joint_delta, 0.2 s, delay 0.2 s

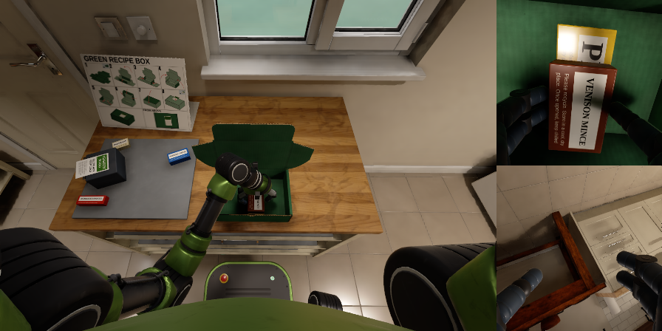R joints -3 -53 105 21 -98 106, -128 -236 705, -76 -35 -55, 17 -92 36, 79, tips 0 -49 145, 12 48 146, -12 47 147. L joints -31 -2 118 34 -93 129, 379 -29 871, 0 0 -100, -2 -100 0, 63, tips 0 40 145, 12 -40 147, -12 -40 147. Torso joints 608. Base. Head 0 60. Camera 97 -1 1597, 50 0 -87, 0 -100 0

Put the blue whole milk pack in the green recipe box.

R500500500500500500499i500500501m500499500 L500505508500489508507t500504500i500497500m500497500 B500500500 E500500
